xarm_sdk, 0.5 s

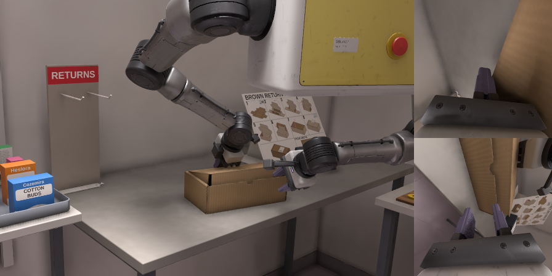R 295 -80 100, 77 10 -62, 62 8 78, 36. L 517 19 87, 59 7 -80, -80 -10 -59, 0. Base. Camera -763 542 496, 91 -34 -23, -34 -94 4
right.set_servo_cartesian([294.8, -79.9, 100.2, 128.6, -0.3, 97.4])
right.set_gripper_position(330)
left.set_servo_cartesian([516.8, 19.1, 86.7, -143.6, -0.1, -82.7])
left.set_gripper_position(0)
base.move(0.0, 0.0, 0.0)

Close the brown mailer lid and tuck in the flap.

right.set_servo_cartesian([360.8, -213.8, 99.3, 116.7, -0.6, 98.6])
right.set_gripper_position(288)
left.set_servo_cartesian([437.4, 8.5, 144.9, -172.2, 0.1, -82.6])
base.move(0.0, -0.1, 0.0)
